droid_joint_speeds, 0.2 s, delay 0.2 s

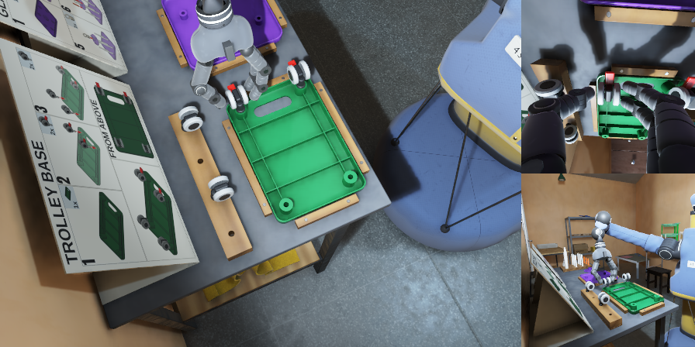R joints 147 68 -129 123 -75 29 -16, 599 -385 69, 10 27 -96, -95 32 -1, 45, tips 0 -34 176, 15 33 178, -15 33 178. Torso joints 360. Base. Camera 866 29 917, -21 -28 -94, -74 67 -4

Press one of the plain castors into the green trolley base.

[0.07, -0.01, 0.05, -0.06, -0.12, 0.10, -0.06, 0.69, 0.000, 0.000, 0.000, 0.000, 0.000, 0.000, 0.000, 0.000, 0.000, 0.000, 0.000, 0.000, 0.00]
